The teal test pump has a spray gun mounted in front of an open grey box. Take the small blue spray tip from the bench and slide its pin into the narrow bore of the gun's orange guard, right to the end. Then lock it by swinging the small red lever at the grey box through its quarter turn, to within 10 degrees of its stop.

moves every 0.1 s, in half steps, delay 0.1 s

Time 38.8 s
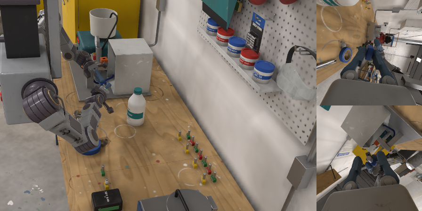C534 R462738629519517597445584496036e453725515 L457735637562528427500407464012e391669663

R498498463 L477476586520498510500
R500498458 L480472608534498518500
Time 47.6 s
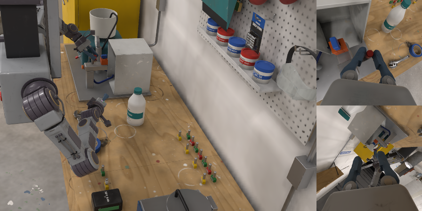C534 R462736603519517597445584496036e457728488 L443732694573565478472499404015e386658662

L544500536500474500500
L541500545502470499500
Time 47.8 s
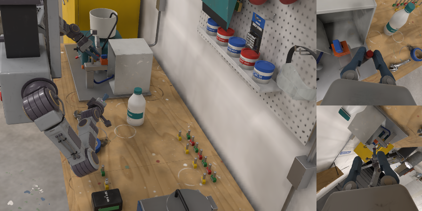C534 R462736602519517597445584496036e457728488 L447732696574565483479499402015e387658662

L535500551502468499500
L527500559502468499500
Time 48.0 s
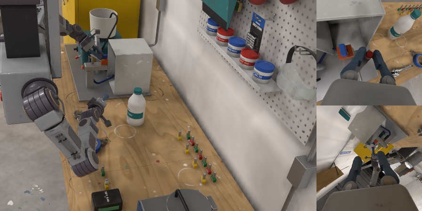C534 R462736603519517597445584496036e457728488 L450732700576565490487499401014e387659662

L517500562500468500500
L510500564500468500500
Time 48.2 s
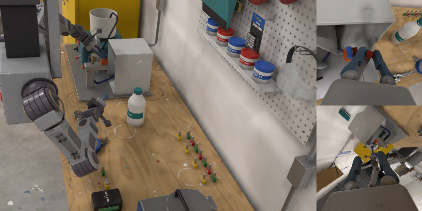C534 R462736603519517597445584496036e457728488 L452732704576564496495499400015e388660662

L499500559503472501500
L492500551503476501500
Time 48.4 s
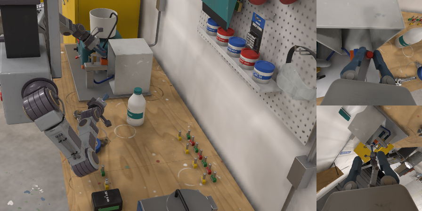C534 R462736603519517597445584496036e457728488 L453732709576564502503499400015e388662662

L490500537503482501500
L490500525500488500500
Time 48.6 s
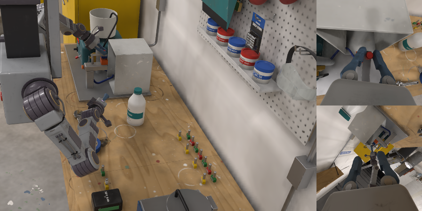C534 R462736603519517597445584496036e457728488 L453732712576564507509500400014e388662663

hold
L492500507
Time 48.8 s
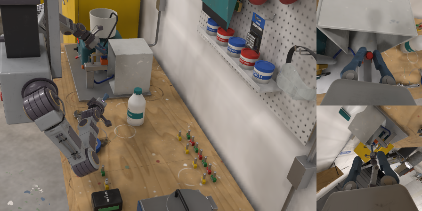C534 R462736602519517597445584496036e457728488 L453732713576564508511500401014e388663663

L492500507501498502500
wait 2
L499500503500500500500
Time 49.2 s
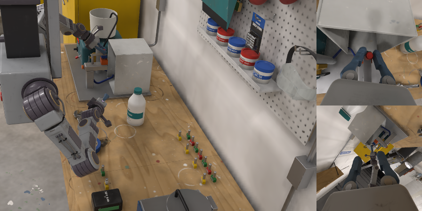C534 R462736602519517597445584496036e457728488 L453732713576564508511500401014e388663663

hold
hold
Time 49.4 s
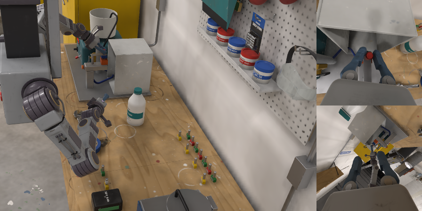C534 R462736603519517597445584496036e457728488 L453732713576564508511499401014e388663663

hold
L500500500
hold
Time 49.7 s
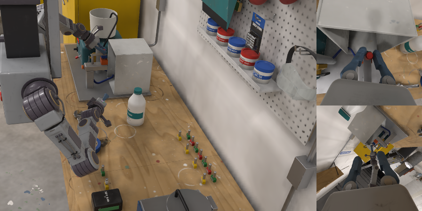C534 R462736603519517597445584496036e457728488 L453732713576564508511499401014e388663663

hold
hold
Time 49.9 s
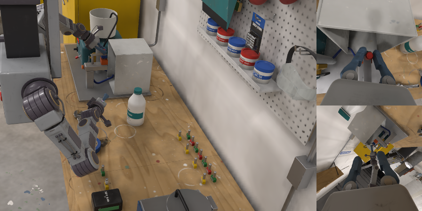C534 R462736603519517597445584496036e457728488 L453732713576564508511499401014e388663663

L501500502500500500511
hold
hold
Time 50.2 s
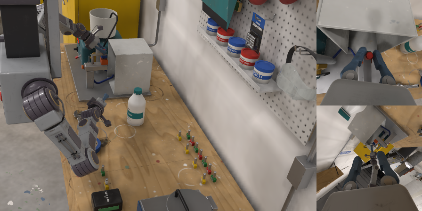C534 R462736603519517597445584496036e457728488 L453732713576564508511499401017e388663663

L500500500
L499500498500500500520
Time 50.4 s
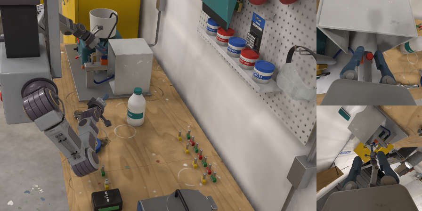C534 R462736603519517597445584496036e457728488 L453732713576564508511499401025e388663663

L494496500
L489490504501498502500
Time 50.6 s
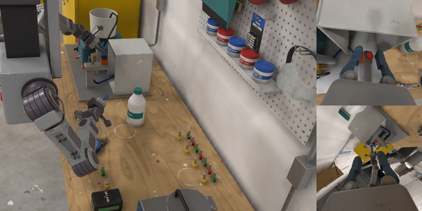C534 R462736603519517597445584496036e457728488 L453732713576564508511499401037e388663663

L476472504
L464450500
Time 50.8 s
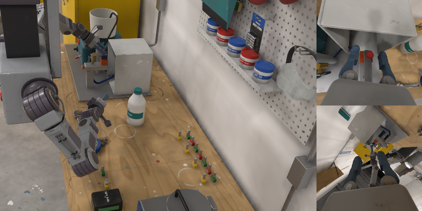C534 R462736603519517597445584496036e457728488 L451730714576565509512500401044e387661662

L448428497e484434484
L434414493e491426480
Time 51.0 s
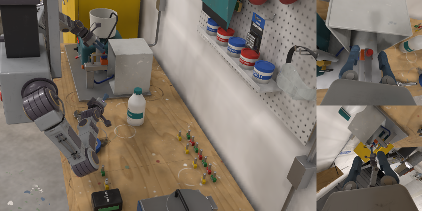C534 R462736603519517597445584496036e457728488 L448725713576565509512500401044e386656661

L425412492e498428475
L425416492e500440477
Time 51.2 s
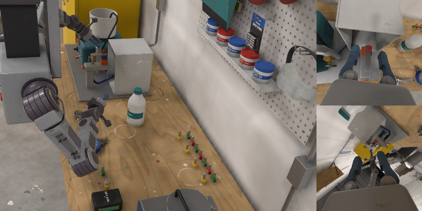C534 R462736603519517597445584496036e457728488 L442718713576565510512500401044e385650659

L438432492e500458483
L456452494e501474489
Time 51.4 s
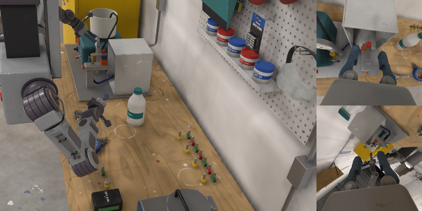C534 R462736603519517597445584496036e457728488 L436712712575565510513500401044e386645657

L475472496e501488496
hold
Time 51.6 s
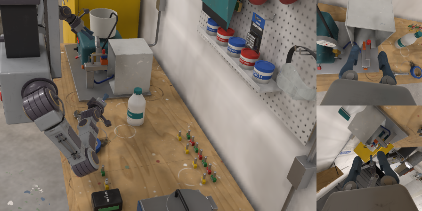C534 R462736603519517597445584496036e457728488 L433709712576565510513500401044e386644657

hold
hold
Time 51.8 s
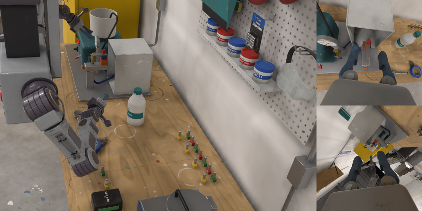C534 R462736603519517597445584496036e457728488 L433708712576565509512500401044e386644657

hold
hold
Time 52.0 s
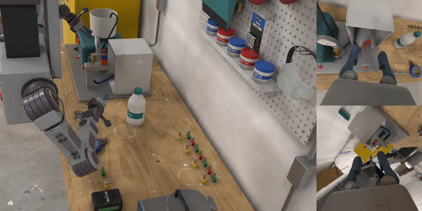C534 R462736603519517597445584496036e457728488 L433708712576565509512500401044e386644657

hold
hold
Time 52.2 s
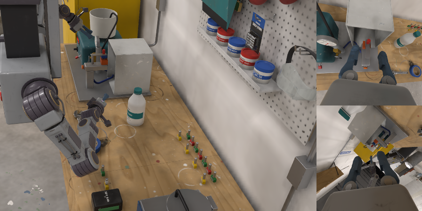C534 R462736603519517597445584496036e457728488 L433708712576565509512500401044e386644657

hold
hold
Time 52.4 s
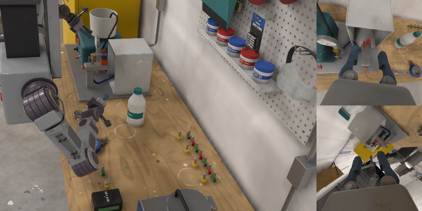C534 R462736603519517597445584496036e457728488 L433708712576565509512500401044e386644657

hold
hold
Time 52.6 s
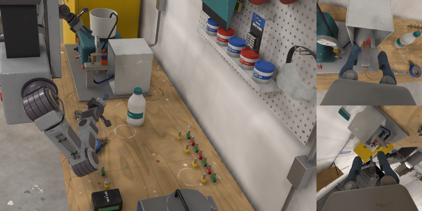C534 R462736603519517597445584496036e457728488 L433708712576565509512500401044e386644657

done
